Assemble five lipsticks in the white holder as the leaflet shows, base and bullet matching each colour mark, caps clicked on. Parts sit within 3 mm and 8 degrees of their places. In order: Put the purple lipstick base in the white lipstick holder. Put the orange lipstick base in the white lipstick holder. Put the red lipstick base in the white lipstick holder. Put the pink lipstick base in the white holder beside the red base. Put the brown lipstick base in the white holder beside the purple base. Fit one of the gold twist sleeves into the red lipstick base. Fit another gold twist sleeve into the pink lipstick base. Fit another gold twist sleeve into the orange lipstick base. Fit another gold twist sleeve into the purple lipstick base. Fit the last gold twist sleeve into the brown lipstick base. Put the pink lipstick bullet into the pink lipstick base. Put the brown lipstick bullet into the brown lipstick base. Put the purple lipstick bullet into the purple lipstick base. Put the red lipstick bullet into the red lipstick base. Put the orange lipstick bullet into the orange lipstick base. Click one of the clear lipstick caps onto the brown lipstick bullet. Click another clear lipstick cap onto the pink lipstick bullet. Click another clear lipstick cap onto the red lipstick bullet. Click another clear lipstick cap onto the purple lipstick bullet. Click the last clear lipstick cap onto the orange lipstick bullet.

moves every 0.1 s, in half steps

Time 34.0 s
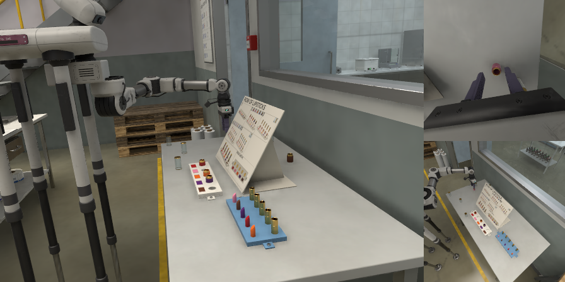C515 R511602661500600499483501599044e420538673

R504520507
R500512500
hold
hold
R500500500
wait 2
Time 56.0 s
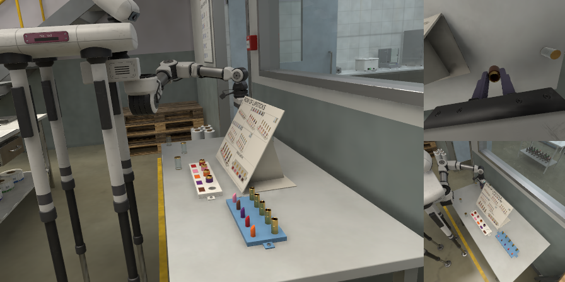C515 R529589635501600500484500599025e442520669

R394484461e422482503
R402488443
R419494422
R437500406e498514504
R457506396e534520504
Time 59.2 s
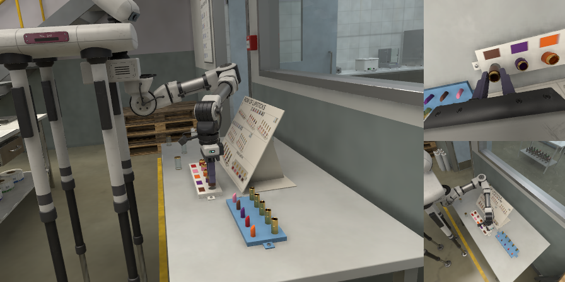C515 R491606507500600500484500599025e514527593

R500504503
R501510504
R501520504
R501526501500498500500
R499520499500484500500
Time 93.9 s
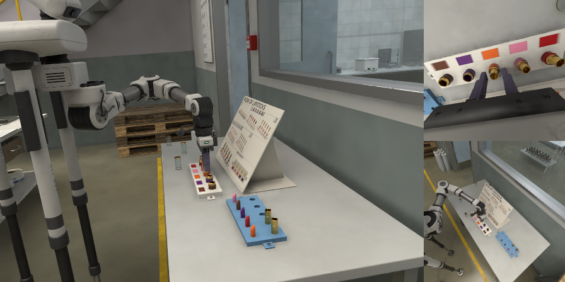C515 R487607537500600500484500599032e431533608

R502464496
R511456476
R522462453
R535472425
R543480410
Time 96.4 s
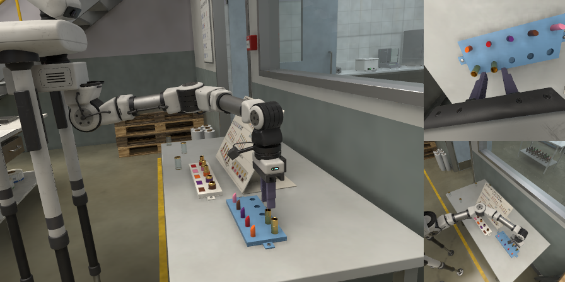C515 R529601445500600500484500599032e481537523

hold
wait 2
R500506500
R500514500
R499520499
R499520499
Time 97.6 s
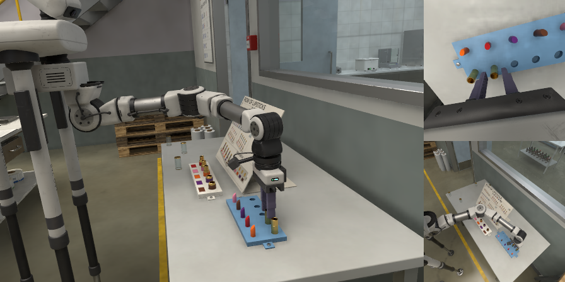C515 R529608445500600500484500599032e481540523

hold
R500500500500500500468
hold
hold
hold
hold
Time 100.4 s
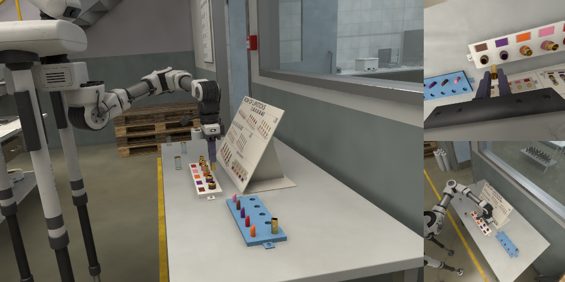C515 R492592516500600500484500599016e447526596

R478524541
R491524519
R498520507
R500512500
hold
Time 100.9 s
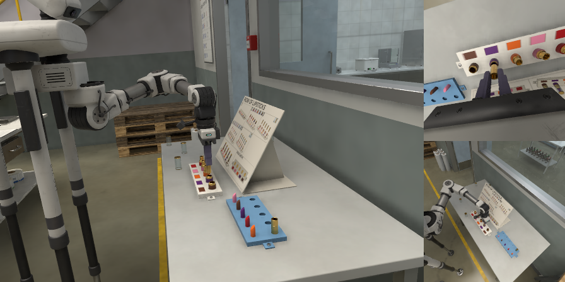C515 R489597522500600500484500599016e443528600

hold
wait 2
R500504500
R500510500
R500518500
R500524500
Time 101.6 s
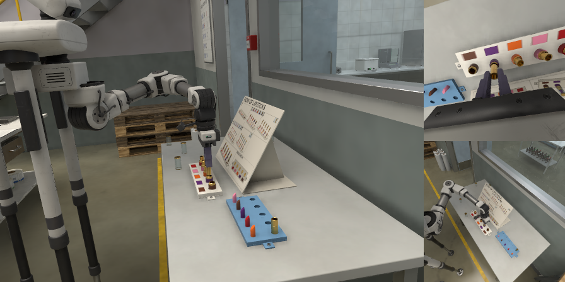C515 R489598522500600500484500599016e443529600

R500526500
R500526500
R500526500
R500524500
R500518500
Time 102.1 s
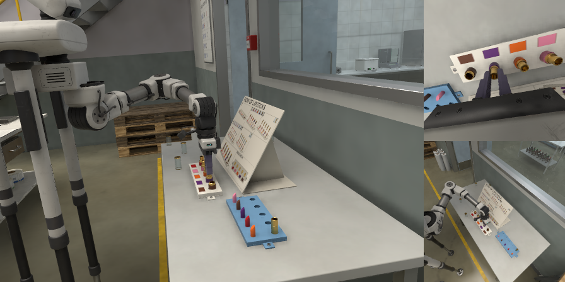C515 R489605522500600500484500599016e444533600

R500510500
R500504500
hold
hold
R500502500500500500516
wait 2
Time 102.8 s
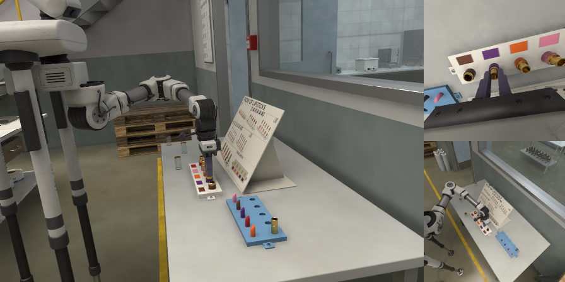C515 R489607522500600500484500599018e444533600

hold
hold
hold
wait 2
R500480500
R503462494
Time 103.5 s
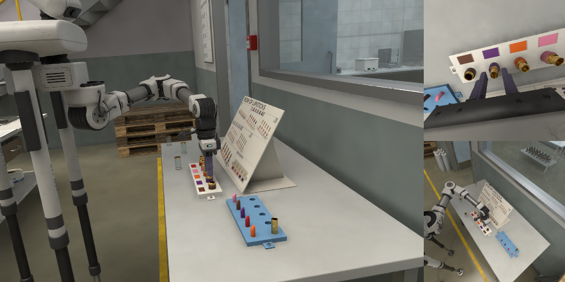C515 R489606522500600500484500599032e444533600

R513456472
R527462443
R538472417
R546480402
R548488395
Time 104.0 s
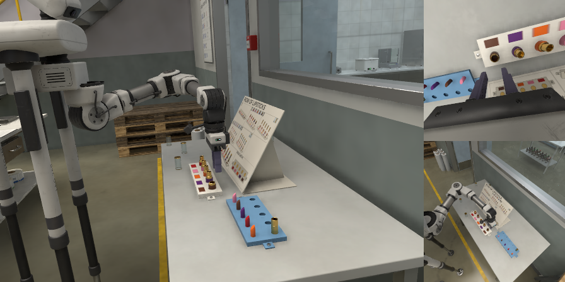C515 R498596503500600500484500599032e457529587

R549492393
R549496393
R550498395
R549500396
R549498396
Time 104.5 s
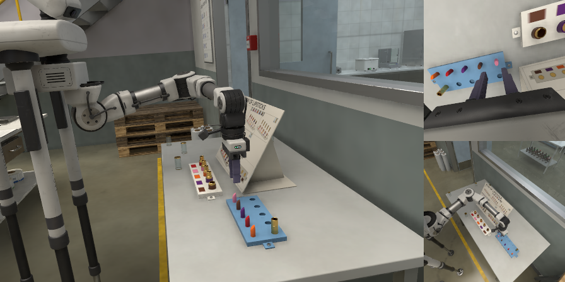C515 R510596478499600500484500599032e473530562

R549498393
R550500395
R549502396
R549502396
R549504396
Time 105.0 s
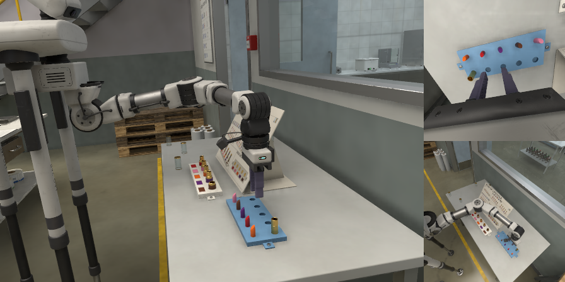C515 R523595448499600500484500599032e481533532

R547508403
R538516425
R527520449
R515524475
R508522490
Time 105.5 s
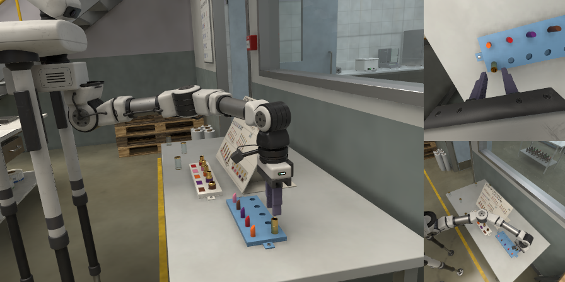C515 R530600433500600500484500599032e479538508

R503514500
hold
hold
hold
hold
R501506501
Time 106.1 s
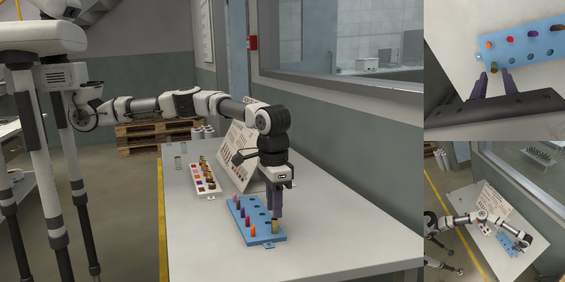C515 R530601433500600500484500599032e479539508

R501514501
R500520500
R501520499
R500520500
R500520500
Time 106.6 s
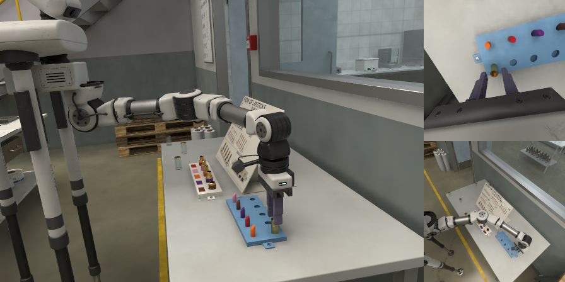C515 R530606433500600500484500599032e479541508

R500516500
R500510500
R500506500
hold
hold
R500498500500500500468
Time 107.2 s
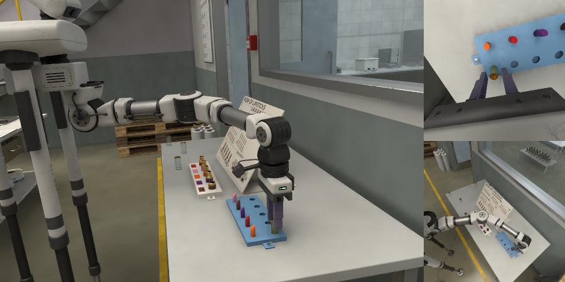C515 R531608433500600500484500599032e479542508

hold
hold
hold
hold
hold
hold
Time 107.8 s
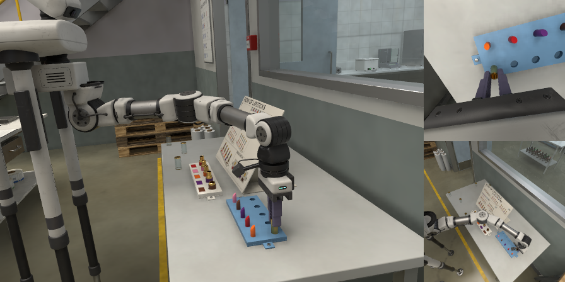C515 R531608433500600500484500599016e480542508

hold
R500486500
R498470504
R489452521
R477446543
R464452570
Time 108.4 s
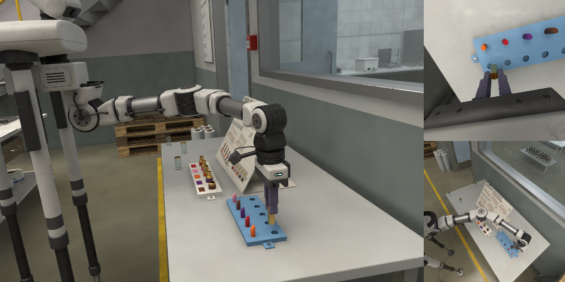C515 R528599437501600500484500599016e480537515

R453466588
R447478599
R447484602
R445490604
R445494604
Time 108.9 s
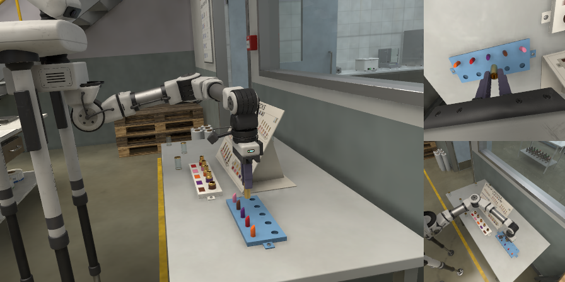C515 R515593462501600500484500599016e478530546

R445496604
R445496604
R445498604
R444500602
R447502599
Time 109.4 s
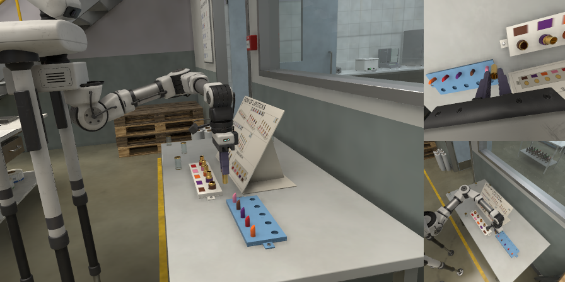C515 R503592487501600500484500599016e466527574

R450504594
R459510577
R472516555
R486520529
R494520511
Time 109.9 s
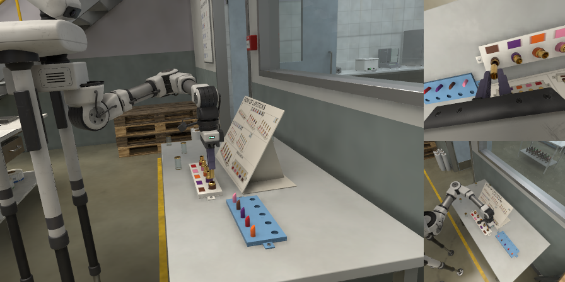C515 R492595506500600500484500599016e455528589

R499514501
hold
hold
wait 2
R500504500
R501508501
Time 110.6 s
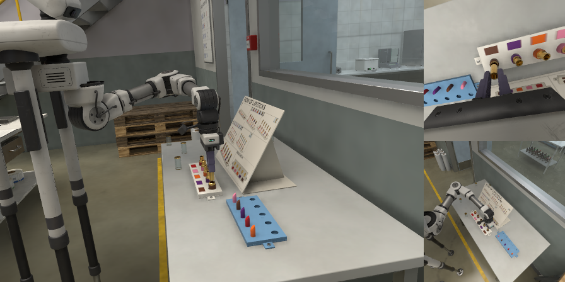C515 R492597507500600500484500599016e455529590

R501516501
R500522500
R499526499
R500526500
R500526500
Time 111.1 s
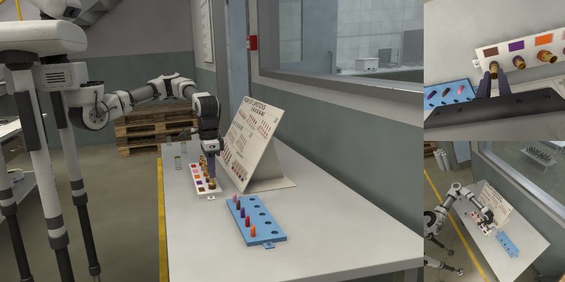C515 R492603507500600500484500599016e455532590

R500524500
R500518500
R501510501
hold
hold
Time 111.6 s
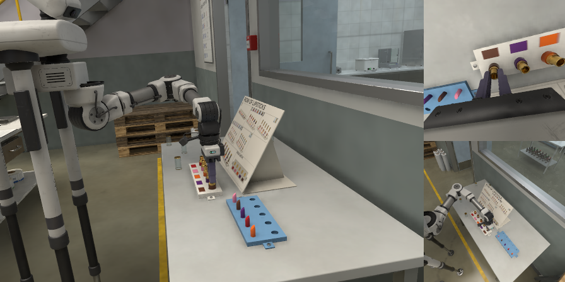C515 R492607507500600500484500599016e456534590

R500502500500500500512
hold
hold
hold
hold
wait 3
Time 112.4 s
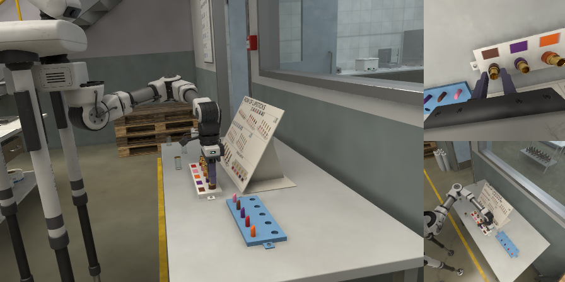C515 R492607507500600500484500599028e456534590

R500482500
R502464496
R512460478
R528466456
R544476433
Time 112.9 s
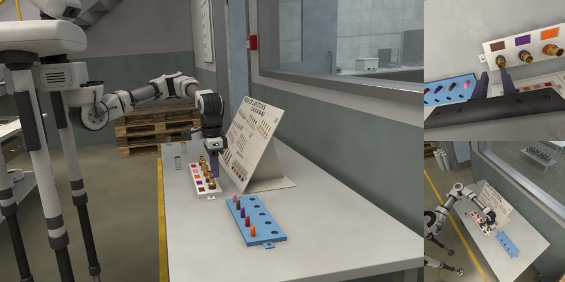C515 R496599501500600500484500599028e459530586

R552486418
R554494413
R549502420
R537512439
R525522462
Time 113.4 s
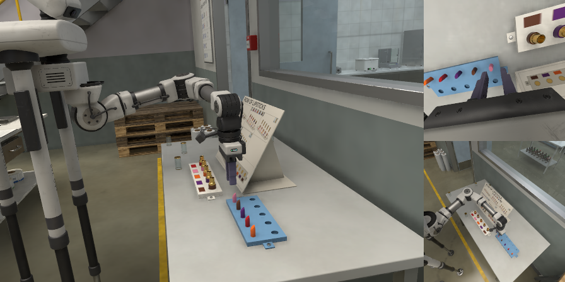C515 R507599482499600500484500599028e472531566

R514524482
R503522494
R500512500
hold
hold
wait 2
